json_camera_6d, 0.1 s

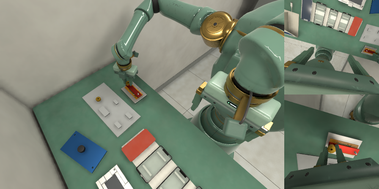R -76 -66 779, 4 57 82, 93 29 -25, 24. L 181 64 348, 5 57 82, -69 -57 44, 110. Base. Camera 657, -5 -57 -82
{"right": {"position": [-0.076, -0.066, 0.779], "rotation": [0.376, -0.770, 0.516, 0.926, 0.288, -0.245], "gripper": 0.024}, "left": {"position": [0.181, 0.064, 0.348], "rotation": [-0.719, 0.590, -0.367, -0.693, -0.573, 0.436], "gripper": 0.110}, "base": [0.000, 0.000, 0.000]}

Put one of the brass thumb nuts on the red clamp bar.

{"right": {"position": [-0.076, -0.065, 0.781], "rotation": [0.392, -0.766, 0.510, 0.919, 0.298, -0.258], "gripper": 0.015}, "left": {"position": [0.181, 0.064, 0.348], "rotation": [-0.719, 0.590, -0.367, -0.693, -0.574, 0.436], "gripper": 0.110}, "base": [0.000, 0.000, 0.000]}
